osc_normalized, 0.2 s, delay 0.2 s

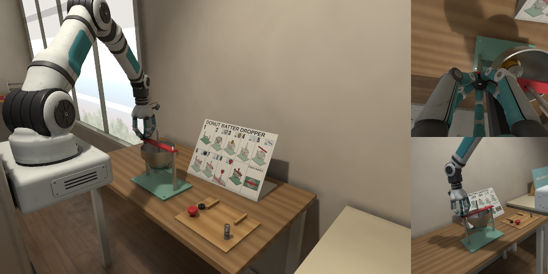R 539 343 229, 0 1 -100, -71 -70 0, 22, tips 0 -18 145, 18 -8 146, 12 16 146, -12 15 146, -17 -6 146. Base. Camera -89 -682 609, 68 66 -32, 70 -72 -1

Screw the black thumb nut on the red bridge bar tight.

[0.000, 0.000, 0.000, 0.000, 0.000, 0.000, 0.69, 0.000, -0.032, 0.013, 0.050, -0.025, 0.019, 0.028, 0.045, 0.017, -0.032, 0.038, 0.019, -0.051, -0.006, 0.019, 0.000, 0.000, 0.000]
